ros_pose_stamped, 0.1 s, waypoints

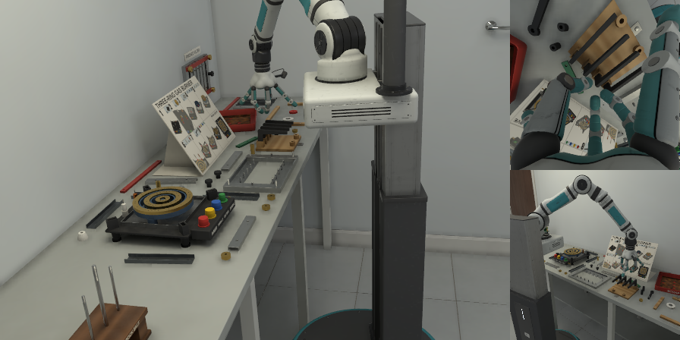R 324 -518 144, 0 1 -100, 29 96 1, 20, tips 0 -20 147, 110 -36 132, 10 14 146, -10 14 146, -113 -37 129. Base. Camera 146 1563 735, 11 -92 -37, -99 -8 -8
pose: {position: {x: 0.3242, y: -0.5185, z: 0.1438}, orientation: {x: 0.146, y: 0.989, z: 0.004, w: 0.001}}
gripper: {position: 0.0196}
thumb: {thumb_x: 0.0000, thumb_y: -0.0196, thumb_z: 0.1468}
index: {index_x: 0.1097, index_y: -0.0359, index_z: 0.1320}
middle: {middle_x: 0.0100, middle_y: 0.0135, middle_z: 0.1461}
ring: {ring_x: -0.0098, ring_y: 0.0138, ring_z: 0.1463}
little: {little_x: -0.1127, little_y: -0.0366, little_z: 0.1293}
base: {forward: 0.0000, left: 0.0000, turn_left: 0.000}

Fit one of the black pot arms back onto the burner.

pose: {position: {x: 0.3084, y: -0.5678, z: 0.1244}, orientation: {x: 0.116, y: 0.993, z: 0.002, w: 0.002}}
gripper: {position: 0.0150}
thumb: {thumb_x: 0.0000, thumb_y: -0.0175, thumb_z: 0.1464}
index: {index_x: 0.1141, index_y: -0.0369, index_z: 0.1277}
middle: {middle_x: 0.0102, middle_y: 0.0147, middle_z: 0.1463}
ring: {ring_x: -0.0109, ring_y: 0.0139, ring_z: 0.1464}
little: {little_x: -0.1126, little_y: -0.0365, little_z: 0.1285}
base: {forward: 0.0000, left: 0.0005, turn_left: 0.000}
